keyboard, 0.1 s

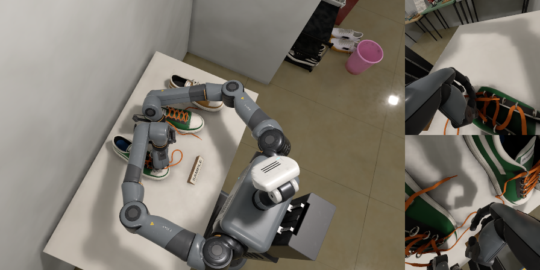R -17 1363 421, 15 42 -89, 48 76 44, 3, tips 18 32 107, 25 61 109, 6 43 75, -13 40 67. L -66 1361 357, -24 96 17, -35 -25 90, 0, tips 17 -39 108, 24 -50 109, 6 -45 64, -14 -43 56. Base. Camera 1452, 10 93 34, 99 -11 0

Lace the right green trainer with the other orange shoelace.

L> f1 s1 e1 l1
